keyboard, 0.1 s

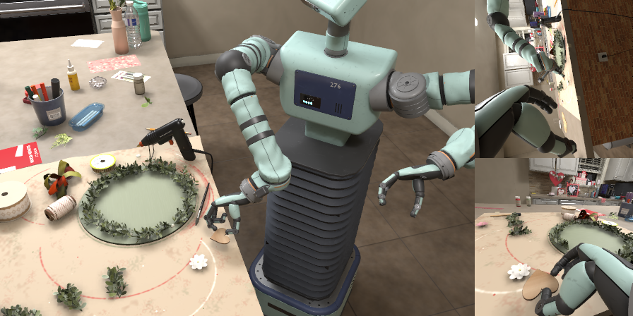R -39 782 749, -24 76 -60, -93 0 37, 15, tips 14 15 91, 15 48 92, 6 37 56. L 365 667 723, -37 65 -67, 93 18 -33, 56, tips 12 -5 105, 18 -73 105, 4 -73 105. Camera 823, 1 60 80, 100 -1 0

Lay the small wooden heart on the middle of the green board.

R> a15 r11 w11 e1 x3
